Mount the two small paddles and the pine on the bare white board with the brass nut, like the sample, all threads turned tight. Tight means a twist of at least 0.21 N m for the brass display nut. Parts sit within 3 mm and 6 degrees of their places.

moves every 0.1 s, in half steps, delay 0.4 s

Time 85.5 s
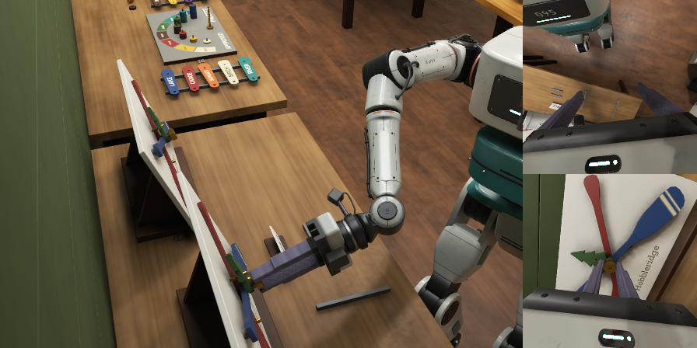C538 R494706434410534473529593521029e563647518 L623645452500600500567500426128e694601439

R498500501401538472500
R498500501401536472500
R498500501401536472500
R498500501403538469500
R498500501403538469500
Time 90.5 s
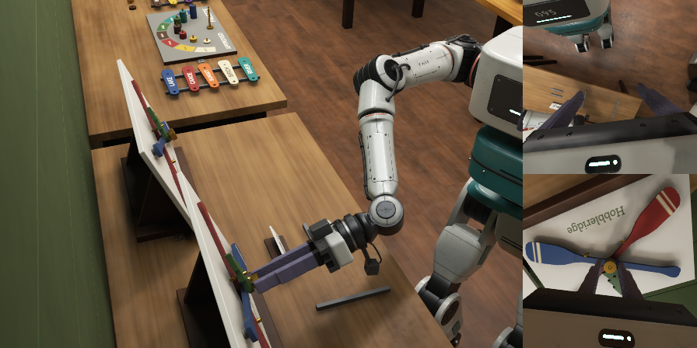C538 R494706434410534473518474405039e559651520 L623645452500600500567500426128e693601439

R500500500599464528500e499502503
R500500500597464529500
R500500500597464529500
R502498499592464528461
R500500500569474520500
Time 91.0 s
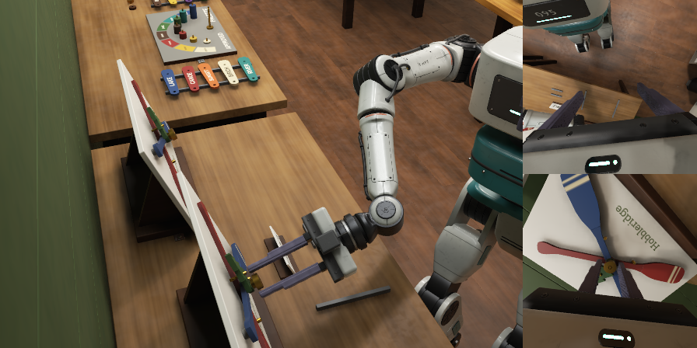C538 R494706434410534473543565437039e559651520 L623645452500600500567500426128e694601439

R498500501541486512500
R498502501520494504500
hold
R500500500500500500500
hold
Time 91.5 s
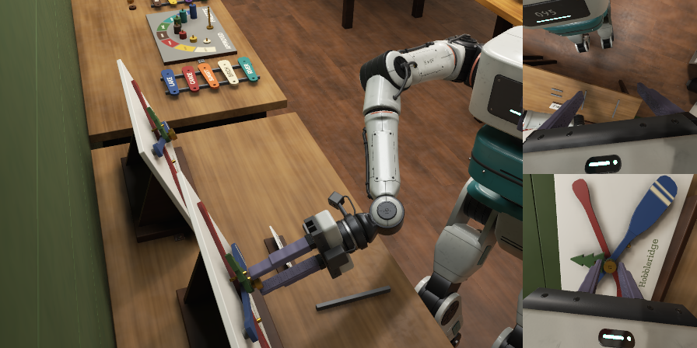C538 R494706434410533473531594512039e562647518 L623645452500600500567500426128e694601439

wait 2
R500500500459516488500
R500500500417532475500
R500500500403536471500e478526515
R500500500401536472500
R500500500401536472500
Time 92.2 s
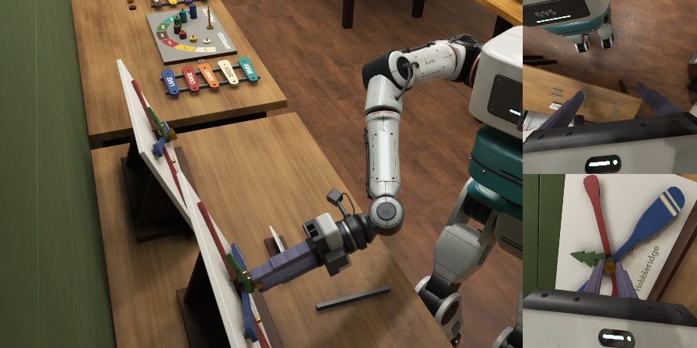C538 R493706434410534473530594516027e562648518 L623645452500600500567500426128e694601439

R500500500403536471500
R500500500403536471500
R500500500401538472500
R500498500401538472500
R500498500403536471500
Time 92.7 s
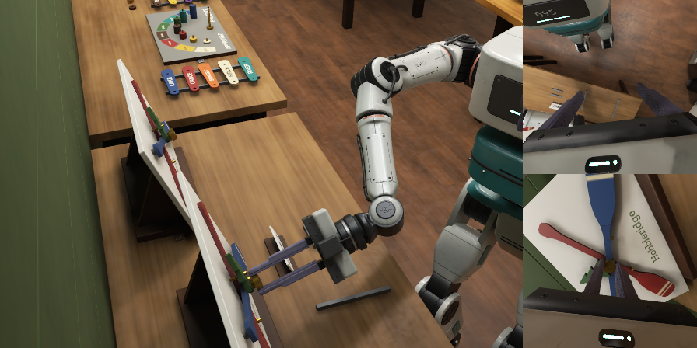C538 R493706434410534473542554427027e557655522 L623645452500600500567500426128e694601439

R500498500403536471500e494514506
R500498500401538472500e499506503
R500498500401538472500e500502500
R501500502401538472500e499496504
R501500502403538471500e501494502
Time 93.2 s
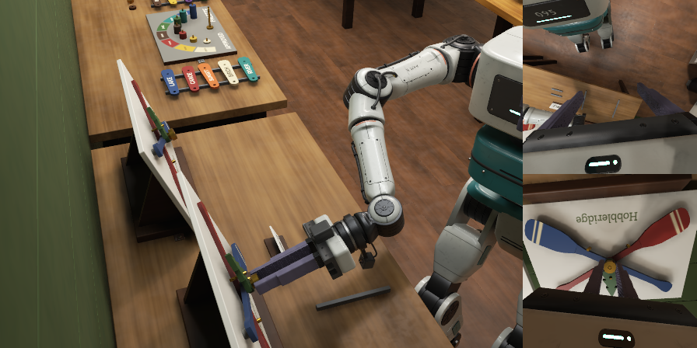C538 R493706434410534473512461409027e554661524 L623645452500600500567500426128e694601439

R501500502403538471500e500500500
R501500502401538472500e500500500
R501500502401538472500e500500500
R501500502403538471500e501498497
R501500502403538471500e499500504
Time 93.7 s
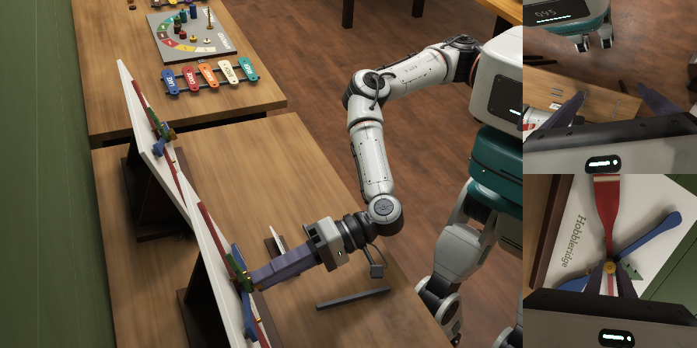C538 R493706434410534473470407481027e554661524 L623645451500600500567500426128e694601439

R501500502401538472500e499504503
R503500501401538472500e500504500
R503500501403536471500e500496500
R503500501403536471500e500496500
R503500501401538472500e501502497
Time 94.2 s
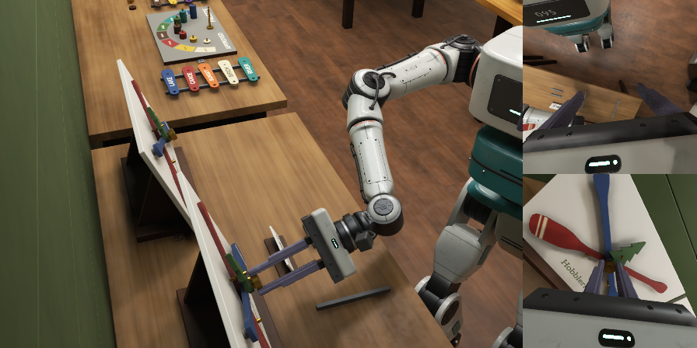C538 R493706434410534473457445572027e554662525 L623645452500600500567500426128e694601439

R503500501401538472500e502498499
R503500501403536471500
R502500499408534472512
R502500499431526480500
R502500499464514490500
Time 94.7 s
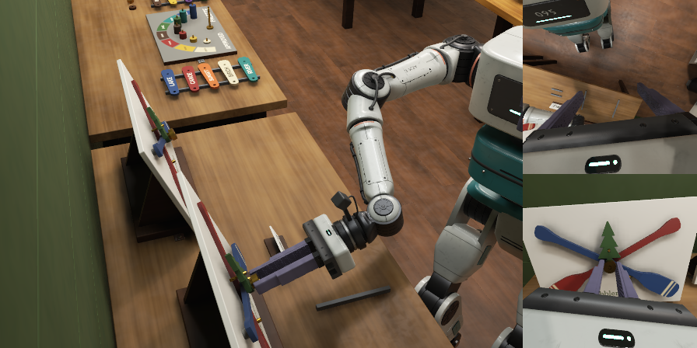C538 R493706434410534473487538591027e554661525 L623645452500600500567500426128e694600439

R502500499518492505500e501486497 Le501500502
R502500499569474519500
R500498500587466525500
R500500500592466526500
R500502500592466526500
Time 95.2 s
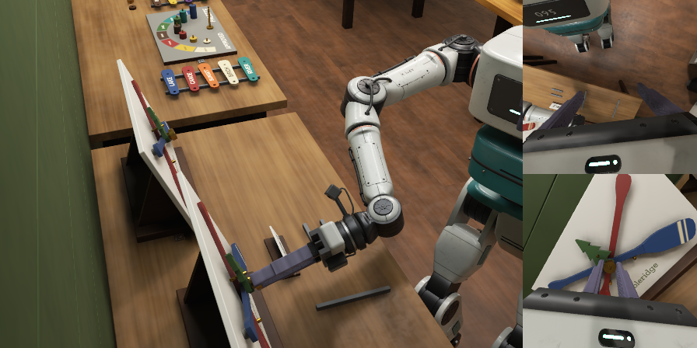C538 R493706434410533473514582555039e553665525 L623645452500600500567500426128e694601439

R500500500590466527500
R500500500590466527500e514470490
R502500499592464526500
R500498500592466526500
R501500502590466527500
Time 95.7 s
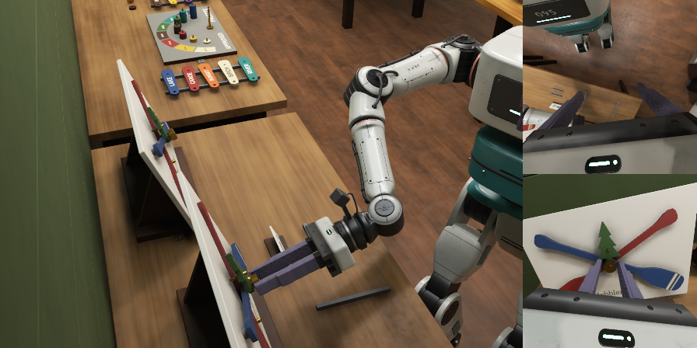C538 R493706434410534473476513596039e556657523 L623645452500600500567500426128e694601439

R500500500590466527500e507488496
R500500500592466526500e502498499
R500502500592466526500
R500500500590466527500e500500500
R500498500590466527500e495506504
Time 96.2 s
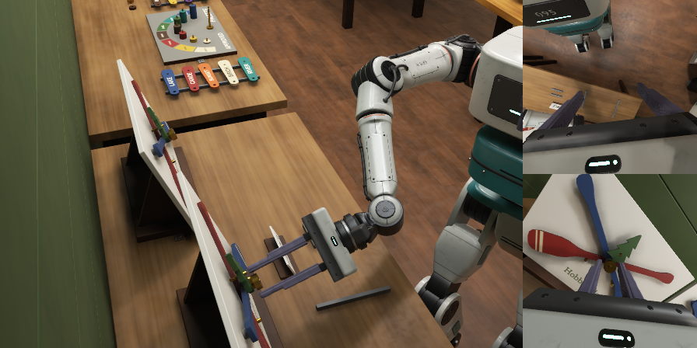C538 R494706434410534472456430557039e559651521 L623645452500600500567500426128e694600439

R499502503592466526500e498502501
R500500500592466526500e499502503
R502500499592466526500e500502500
R500502500592466526500e502500499
R500500500590466527500e500502500
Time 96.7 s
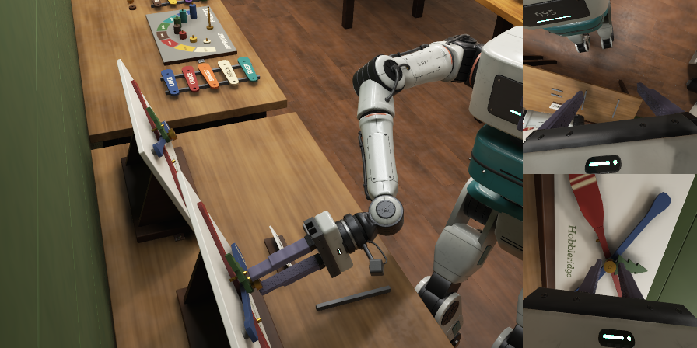C538 R493706434410534473475409468039e559651520 L623645452500600500567500426128e694600439

R500500500590466527500
R500500500587466525461e500498500
R499498498567474519500
R498500501541486510500
R500498500518494505500
